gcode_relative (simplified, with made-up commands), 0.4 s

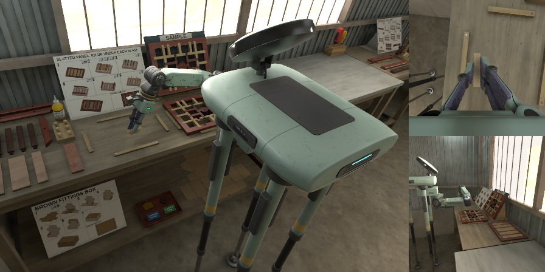R 520 296 93, -4 43 -90, 99 10 0, 13. Base. Camera -417 611 861, 62 -47 -63, -52 -84 11

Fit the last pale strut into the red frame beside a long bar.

G91 G1 X-1.3 Y-65.4 Z-0.4 A-0.2 B0.0 C16.3 S0.0
